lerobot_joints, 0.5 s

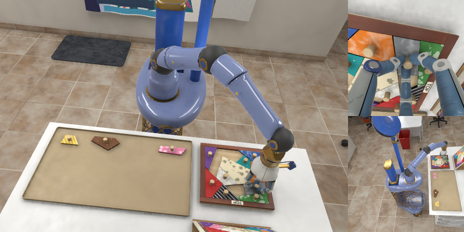R joints -38 51 4 61 -4 66 61, 524 383 945, 1 0 -100, 94 -34 1, 8, tips 0 -10 146, 13 7 146, -10 6 146. Torso joints 546. Base. Camera 1047 68 1788, -70 0 -72, -8 99 7
{"j1.pos": -37.6, "j2.pos": 51.4, "j3.pos": 4.1, "j4.pos": 61.5, "j5.pos": -3.8, "j6.pos": 66.4, "j7.pos": 61.2, "grip.pos": 6, "thumb_x.pos": 0.0, "thumb_y.pos": -9.9, "thumb_z.pos": 145.8, "index_x.pos": 13.4, "index_y.pos": 7.3, "index_z.pos": 145.9, "middle_x.pos": -9.9, "middle_y.pos": 5.6, "middle_z.pos": 146.1, "t1.pos": 546.1, "forward.pos": 0.0, "left.pos": 0.0, "turn_left.pos": 0.0}

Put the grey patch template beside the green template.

{"j1.pos": -37.6, "j2.pos": 51.1, "j3.pos": 4.1, "j4.pos": 61.5, "j5.pos": -3.8, "j6.pos": 66.8, "j7.pos": 61.2, "grip.pos": 11, "thumb_x.pos": 0.0, "thumb_y.pos": -14.2, "thumb_z.pos": 146.2, "index_x.pos": 16.8, "index_y.pos": 8.9, "index_z.pos": 146.5, "middle_x.pos": -12.9, "middle_y.pos": 7.4, "middle_z.pos": 146.6, "t1.pos": 546.1, "forward.pos": 0.2, "left.pos": 0.1, "turn_left.pos": 0.0}
